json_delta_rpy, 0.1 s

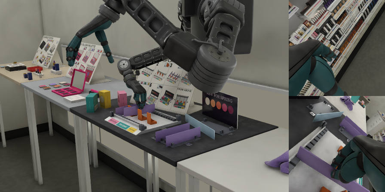R 271 -433 69, 2 8 -100, -54 84 6, 0, tips 15 39 124, 23 53 125, 6 52 125, -10 42 56. L 460 301 433, 0 0 -100, -100 0 0, 96, tips 15 12 123, 21 -106 124, 4 -106 125, -12 -107 122. Base. Camera 398 1477 617, -8 -97 -25, -100 9 -4

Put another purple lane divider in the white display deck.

{"right": {"position": {"x": 0.1, "y": -0.2, "z": -1.2}}}
